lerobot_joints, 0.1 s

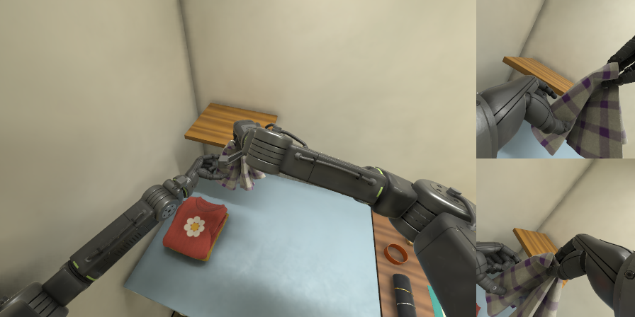R joints 66 22 -73 111 18 -75 66, 554 46 428, 37 16 -92, 87 27 40, 0, tips 13 30 106, 18 44 106, 3 41 106, -11 39 103, -23 39 92. L joints 13 36 -32 105 31 -12 82, 552 91 338, 32 -92 -24, -95 -30 -12, 33, tips 13 -8 104, 13 -70 105, 5 -37 62, -8 -34 56, -18 -32 50. Torso joints 939. Base. Camera 135 8 810, 69 6 -72, 9 -100 0
{"right_j1.pos": 66.0, "right_j2.pos": 22.0, "right_j3.pos": -72.6, "right_j4.pos": 110.8, "right_j5.pos": 17.6, "right_j6.pos": -75.4, "right_j7.pos": 65.8, "right_grip.pos": 0, "right_thumb_x.pos": 13.5, "right_thumb_y.pos": 30.0, "right_thumb_z.pos": 105.9, "right_index_x.pos": 17.6, "right_index_y.pos": 43.5, "right_index_z.pos": 105.7, "right_middle_x.pos": 3.1, "right_middle_y.pos": 41.0, "right_middle_z.pos": 106.3, "right_ring_x.pos": -10.7, "right_ring_y.pos": 38.6, "right_ring_z.pos": 102.6, "right_little_x.pos": -23.1, "right_little_y.pos": 39.4, "right_little_z.pos": 92.0, "left_j1.pos": 12.8, "left_j2.pos": 36.0, "left_j3.pos": -32.0, "left_j4.pos": 105.2, "left_j5.pos": 31.4, "left_j6.pos": -12.1, "left_j7.pos": 82.0, "left_grip.pos": 41, "left_thumb_x.pos": 12.5, "left_thumb_y.pos": -8.0, "left_thumb_z.pos": 104.4, "left_index_x.pos": 12.9, "left_index_y.pos": -70.3, "left_index_z.pos": 105.4, "left_middle_x.pos": 5.3, "left_middle_y.pos": -36.7, "left_middle_z.pos": 62.4, "left_ring_x.pos": -8.1, "left_ring_y.pos": -33.9, "left_ring_z.pos": 55.8, "left_little_x.pos": -17.9, "left_little_y.pos": -32.5, "left_little_z.pos": 50.1, "t1.pos": 938.8, "forward.pos": 0.0, "left.pos": 0.0, "turn_left.pos": 0.0}

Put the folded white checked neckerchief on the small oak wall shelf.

{"right_j1.pos": 66.1, "right_j2.pos": 21.5, "right_j3.pos": -72.7, "right_j4.pos": 110.0, "right_j5.pos": 17.7, "right_j6.pos": -75.2, "right_j7.pos": 65.7, "right_grip.pos": 0, "right_thumb_x.pos": 13.7, "right_thumb_y.pos": 43.3, "right_thumb_z.pos": 101.9, "right_index_x.pos": 16.9, "right_index_y.pos": 35.9, "right_index_z.pos": 102.7, "right_middle_x.pos": 3.8, "right_middle_y.pos": 36.2, "right_middle_z.pos": 104.1, "right_ring_x.pos": -10.6, "right_ring_y.pos": 38.6, "right_ring_z.pos": 102.4, "right_little_x.pos": -23.1, "right_little_y.pos": 39.2, "right_little_z.pos": 92.0, "left_j1.pos": 26.6, "left_j2.pos": 47.2, "left_j3.pos": -51.6, "left_j4.pos": 99.1, "left_j5.pos": 43.3, "left_j6.pos": 4.0, "left_j7.pos": 85.9, "left_grip.pos": 41, "left_thumb_x.pos": 12.6, "left_thumb_y.pos": -8.0, "left_thumb_z.pos": 104.4, "left_index_x.pos": 13.0, "left_index_y.pos": -70.5, "left_index_z.pos": 105.4, "left_middle_x.pos": 5.3, "left_middle_y.pos": -36.5, "left_middle_z.pos": 62.3, "left_ring_x.pos": -8.1, "left_ring_y.pos": -33.8, "left_ring_z.pos": 55.3, "left_little_x.pos": -17.8, "left_little_y.pos": -32.5, "left_little_z.pos": 50.2, "t1.pos": 938.8, "forward.pos": -0.2, "left.pos": -0.3, "turn_left.pos": 0.0}
